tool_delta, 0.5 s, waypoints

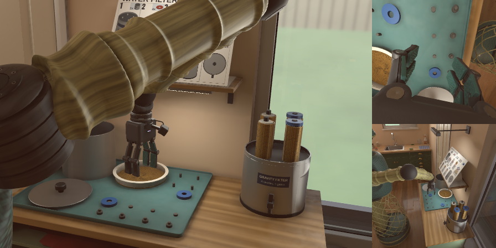R -121 476 1090, 0 100 0, -56 0 -83, 70. Base. Camera 631, 1 30 96, 100 -3 0

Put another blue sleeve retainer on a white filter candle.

R394535597500500500500 B500500500
